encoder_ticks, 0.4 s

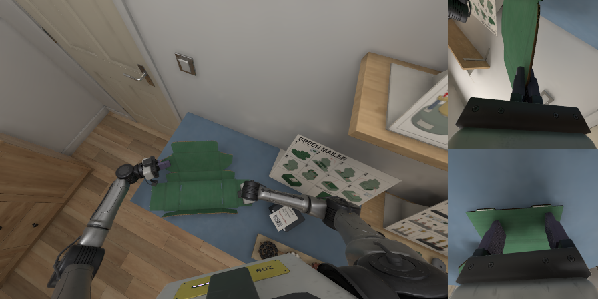R joints 10 33 -65 108 23 -81 -23, 259 -135 15, 0 1 -100, -100 4 0, 70. L joints 15 39 -34 77 132 -62 -84, 468 217 159, 16 -98 -14, 91 20 -36, 2. Torso joints 628. Base. Head -12 69. Camera 215 -11 852, 36 -7 -93, -20 -98 0
2159,2427,1305,3273,2308,1126,1782,70,2213,2488,1666,2924,3551,1338,1097,2,628,0,0,2048,1917,2830

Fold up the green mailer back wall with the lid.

2151,2425,1306,3251,2300,1147,1788,70,2172,2482,1710,2914,3558,1112,793,0,628,0,0,2048,1916,2830
